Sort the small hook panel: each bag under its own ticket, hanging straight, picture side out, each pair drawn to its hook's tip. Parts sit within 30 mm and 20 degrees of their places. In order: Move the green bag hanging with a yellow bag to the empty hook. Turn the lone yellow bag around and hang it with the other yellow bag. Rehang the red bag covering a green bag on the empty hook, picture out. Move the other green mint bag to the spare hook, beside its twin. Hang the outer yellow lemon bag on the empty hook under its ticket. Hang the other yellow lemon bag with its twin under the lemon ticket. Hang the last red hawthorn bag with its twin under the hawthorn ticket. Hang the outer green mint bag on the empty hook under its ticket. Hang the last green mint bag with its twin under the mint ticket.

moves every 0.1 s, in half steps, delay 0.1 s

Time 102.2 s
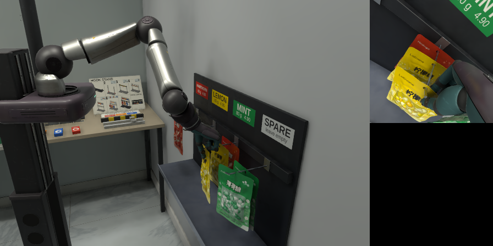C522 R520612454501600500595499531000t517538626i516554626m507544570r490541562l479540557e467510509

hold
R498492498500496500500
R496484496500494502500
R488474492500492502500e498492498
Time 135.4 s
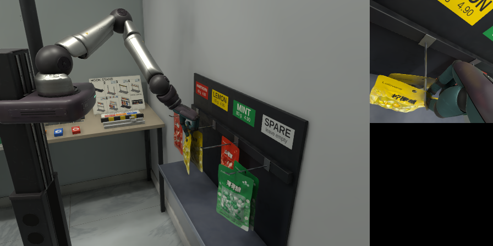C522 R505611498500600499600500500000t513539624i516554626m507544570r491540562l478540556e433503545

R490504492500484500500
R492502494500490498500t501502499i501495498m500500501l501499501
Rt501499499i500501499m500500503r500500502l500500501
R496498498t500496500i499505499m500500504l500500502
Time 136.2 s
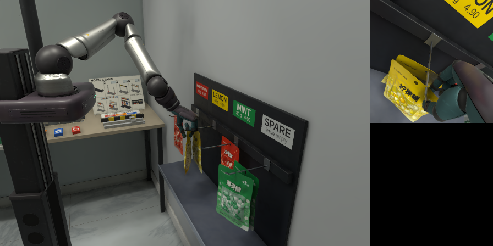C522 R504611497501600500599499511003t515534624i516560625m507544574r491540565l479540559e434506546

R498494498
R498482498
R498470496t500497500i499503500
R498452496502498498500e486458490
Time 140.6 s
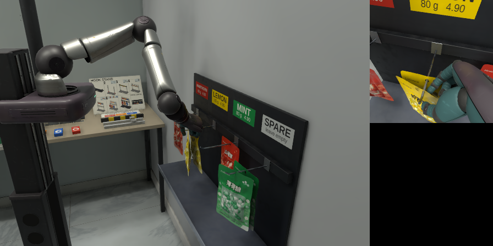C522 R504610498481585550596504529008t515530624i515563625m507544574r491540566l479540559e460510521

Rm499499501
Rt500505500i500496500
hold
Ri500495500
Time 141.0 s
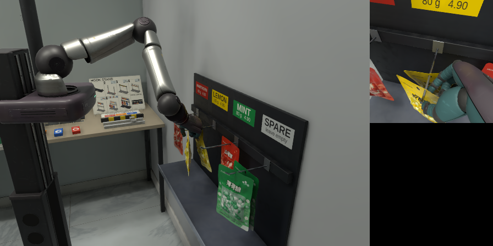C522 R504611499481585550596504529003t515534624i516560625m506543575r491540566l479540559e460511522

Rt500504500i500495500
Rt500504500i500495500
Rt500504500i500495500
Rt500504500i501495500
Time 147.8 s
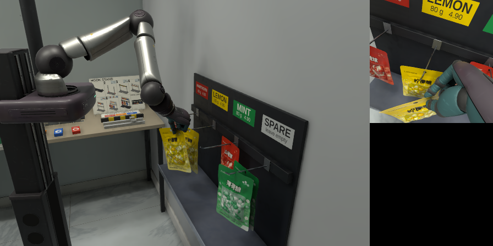C522 R492602489485591540593500536000t508538625i517550625m506543570r490541562l479540556e457504522

hold
hold
hold
hold
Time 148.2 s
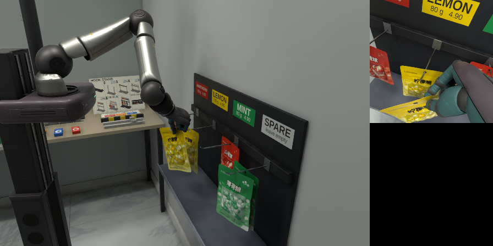C522 R492602489484591539593500536000t507537625i517549625m506543570r490541562l479540556e457504523

hold
hold
R498498498500504500500
R498498498500508500500
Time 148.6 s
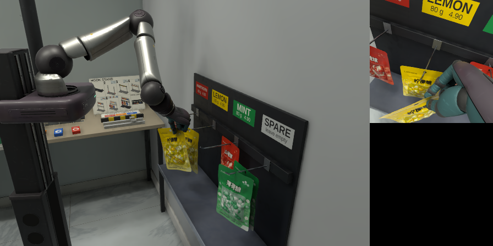C522 R493602489484591539593500536000t508539624i517551626m506543570r490541562l479540556e457504523

R498496498500512500500
R500496498500514500500
R500496498500516498500
R500498500500516498500
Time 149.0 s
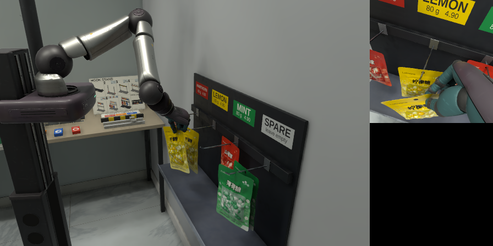C522 R493602489487591540596500529000t510540624i517554626m506543570r490541562l479540556e456503523

R500498500500516498500
R500496500500516500500
R500496500500516500500e488498512
R500496498500516500500
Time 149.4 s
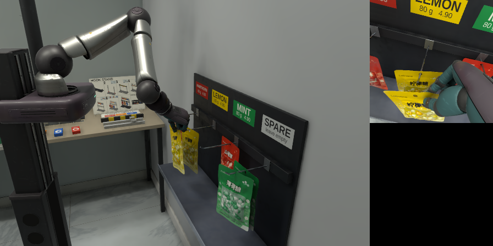C522 R493602489491591541598500521000t514539625i517554626m506543570r490541562l479540556e455502524

R500498500500516500500
R502498500500516500500
R500498500500516500500
R500496498500516500500
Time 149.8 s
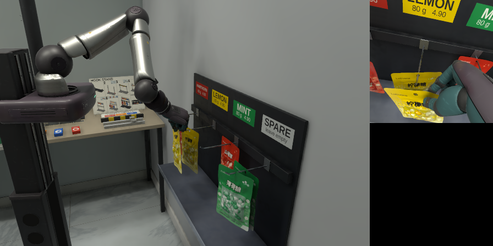C522 R494601489495591542599500511000t515539625i517554626m506543570r490541562l479540556e452501527

R500496498500516498500
R500496500500516498500
R500498500500516498500
R500498500500516500500
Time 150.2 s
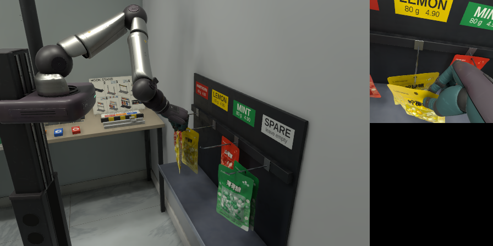C522 R494601490499591542600499502000t515539625i517554626m506543570r490541562l479540556e450499528

R500498498500514500500
R500496498500512500500
hold
hold
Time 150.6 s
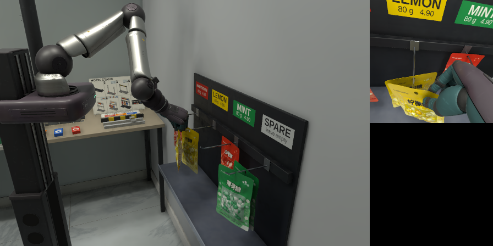C522 R495601490502591542600500496000t515539625i517554626m506543570r490541562l479540556e449498529

hold
hold
hold
hold
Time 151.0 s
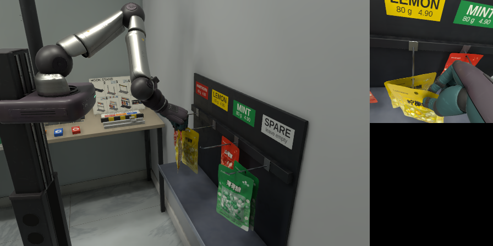C522 R495601490503591542600500495000t515539625i517554626m506543570r490541562l479540556e448498529

hold
hold
hold
hold
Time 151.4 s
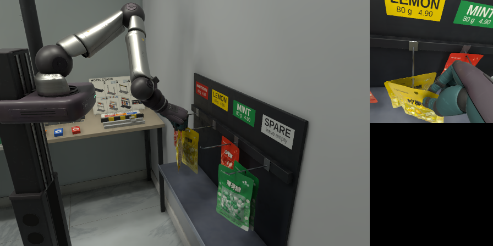C522 R495601490503591542600500495000t515539625i517554626m506543570r490541562l479540556e448498529

hold
hold
hold
hold
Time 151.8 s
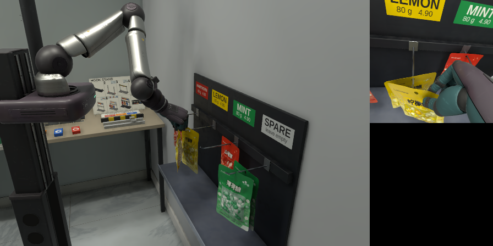C522 R495601490503591542600500495000t515539625i517554626m506543570r490541562l479540556e448498529

hold
hold
hold
hold
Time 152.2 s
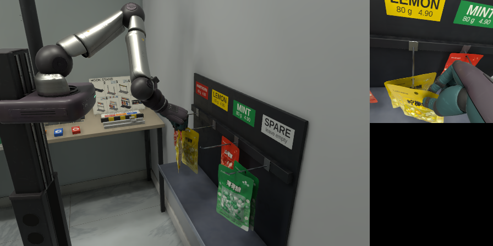C522 R495601490503591542600500495000t515539625i517554626m506543570r490541562l479540556e448498529

hold
hold
hold
hold
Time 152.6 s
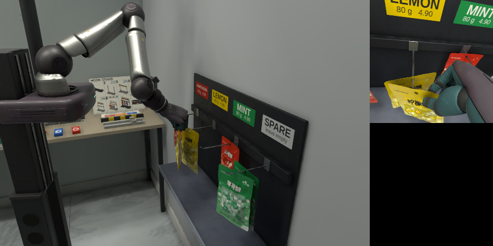C522 R495601490503591542600500495000t515539625i517554626m506543570r490541562l479540556e448498529

hold
hold
hold
hold
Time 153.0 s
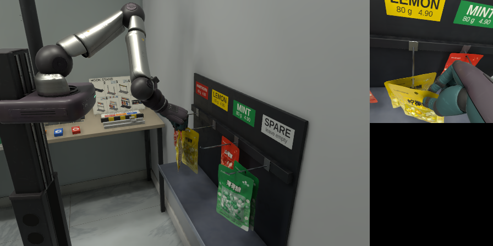C522 R495601490503591542600500495000t515539625i517554626m506543570r490541562l479540556e448498529

hold
hold
hold
hold
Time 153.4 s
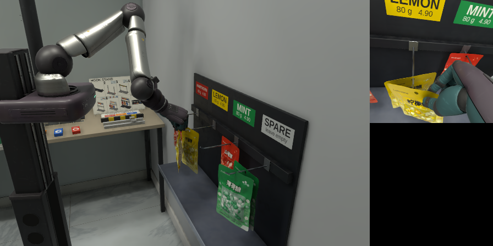C522 R495601490503591542600500495000t516539625i516554626m506543570r490541562l479540556e448498529

hold
hold
hold
hold
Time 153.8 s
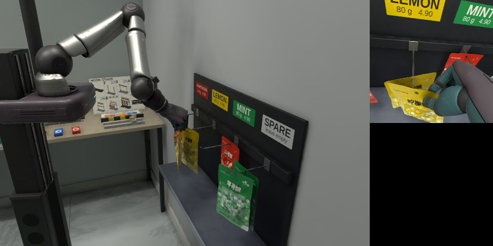C522 R495601490503591542600500495000t516539625i516555626m506543570r490541562l479540556e448498529

hold
hold
hold
hold
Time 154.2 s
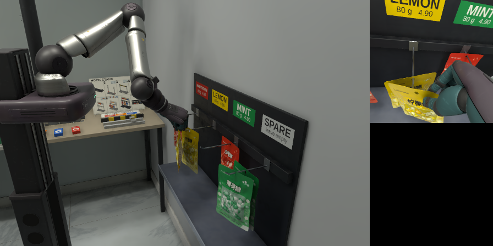C522 R495601490503591542600500495000t515540625i516555627m506543570r490541562l479540556e448498529

hold
hold
hold
hold
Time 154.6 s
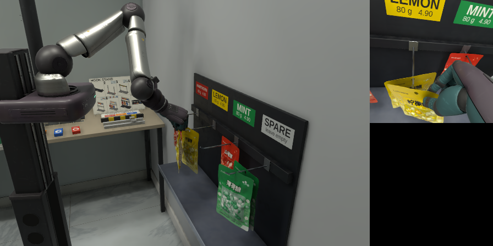C522 R495601490503591542600500495000t515540625i516555627m506543570r490541562l479540556e448498529

hold
hold
hold
hold
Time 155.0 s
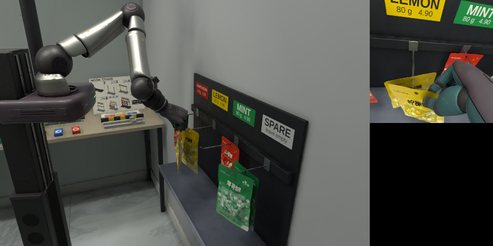C522 R495601490503591542600500495000t516540625i516555627m506543570r490541562l479540556e448498529

hold
hold
hold
hold
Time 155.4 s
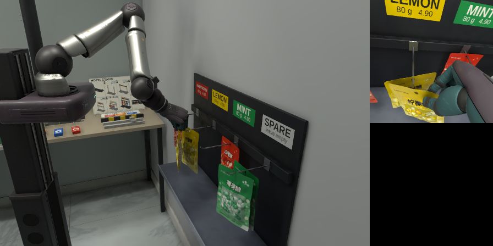C522 R495601490503591542600500495000t516540625i516555627m506543570r490541562l479540556e448498529

hold
hold
hold
hold
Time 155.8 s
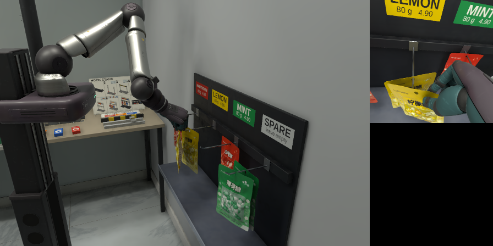C522 R495601490503591542600500495000t516540625i516555627m506543570r490541562l479540556e448498529

hold
hold
hold
hold
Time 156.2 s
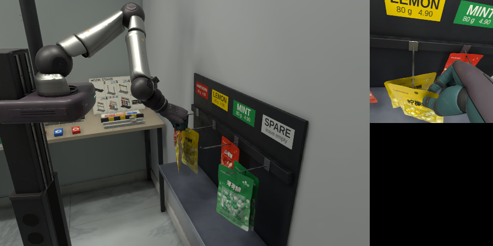C522 R495601490503591542600500495000t516540625i516555627m506543570r490541562l479540556e448498529

hold
hold
hold
hold
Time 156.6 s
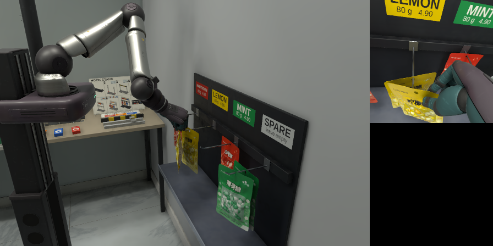C522 R495601490503591542600500495000t516540625i516555627m506543570r490541562l479540556e448498529

hold
hold
hold
hold
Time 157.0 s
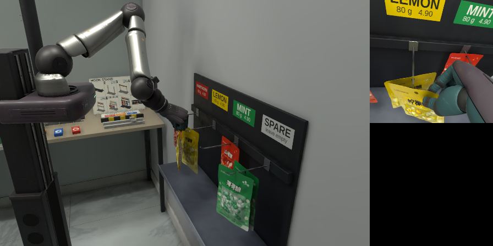C522 R495601490503591542600500495000t516540625i516555627m506543570r490541562l479540556e448498529

hold
hold
hold
R500500500500496500500
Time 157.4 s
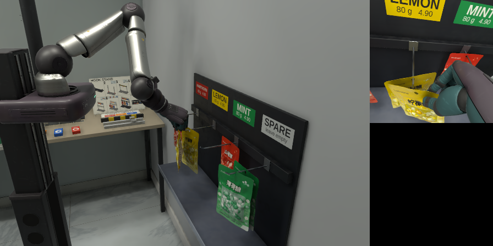C522 R495601490503591542600500495000t516540625i516555627m506543570r490541562l479540556e448498529

R504502502500492500500e506512500
R508504506500486500500
R510506506500482500500
R510506508500480500500
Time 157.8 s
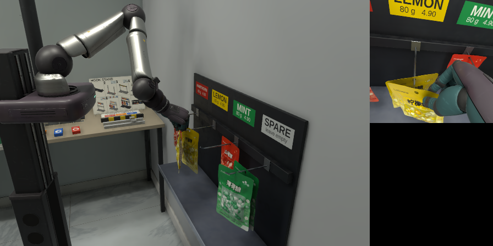C522 R496601491500591542600500500000t516540625i516555627m506543570r490541562l479540556e449499530

R510506508500480500500
R512508508500484500500
R512510506500488500500
R514512504
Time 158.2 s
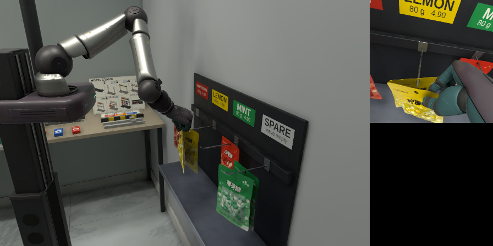C522 R498603492496591541599500511000t516540625i516555626m506543570r490541562l479540556e452501528

R514514502
R514514502
R514514504
R516514506e504516506
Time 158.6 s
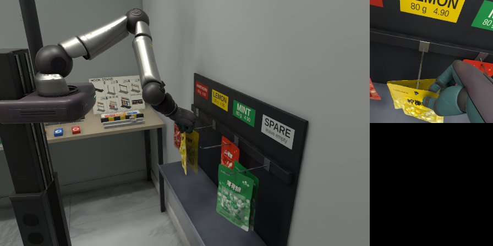C522 R500606493495591541599500512000t516540625i516555626m506543570r490541562l479540556e453503528

R520512508e504518506
R522510510
R522506508
R516502506
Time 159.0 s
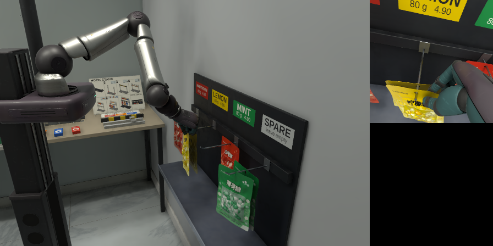C522 R504608495495591541599500512000t516540625i516555626m506543570r490541562l479540556e454506528

hold
hold
hold
hold
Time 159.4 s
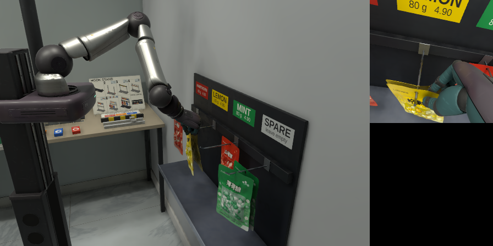C522 R505608495495591541599500512000t516540625i516555626m506543570r490541562l479540556e454506529

hold
hold
hold
hold
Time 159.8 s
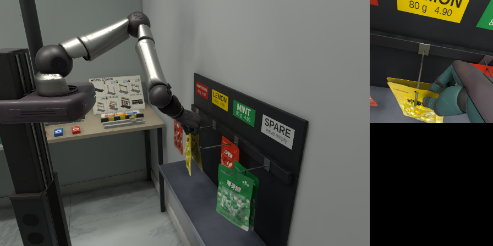C522 R505608495495591541599500512000t516540625i516555626m506543570r490541562l479540556e454506529

hold
hold
hold
hold
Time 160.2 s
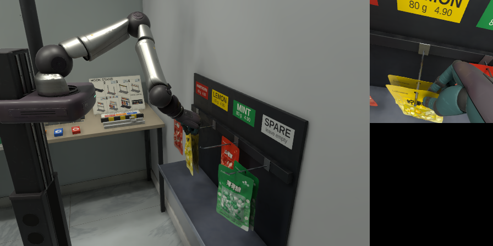C522 R505608495495591541599500512000t516540625i516555626m506543570r490541562l479540556e454506529

hold
hold
hold
hold
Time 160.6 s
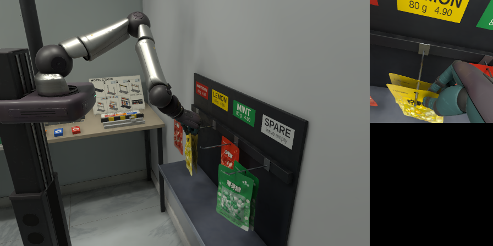C522 R505608495495591541599500512000t516540625i516555626m506543570r490541562l479540556e454506529

hold
hold
hold
hold
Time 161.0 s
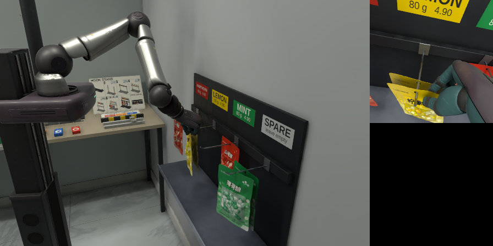C522 R505608495495591541599500512000t516540625i516555626m506543570r490541562l479540556e454506529

hold
hold
hold
hold
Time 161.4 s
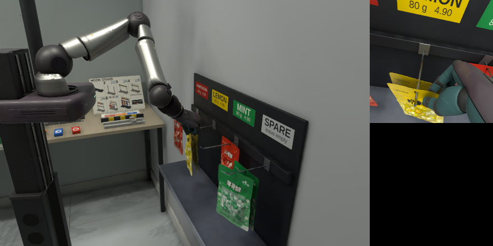C522 R505608495495591541599500512000t516540625i516555626m506543570r490541562l479540556e454506529

hold
hold
hold
hold
